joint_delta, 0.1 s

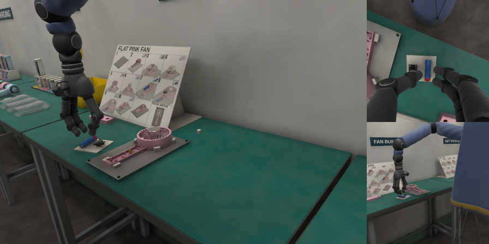R joints 109 12 -112 109 -67 12 88, 654 81 57, -1 0 -100, -14 99 0, 24, tips 0 -24 176, 15 22 178, -15 22 178. Torso joints 595. Base. Camera 148 -634 376, 77 52 -36, 54 -84 -7

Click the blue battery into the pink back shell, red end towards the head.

R495499498499503495495499t500501500i500499500m500499500 B500500500
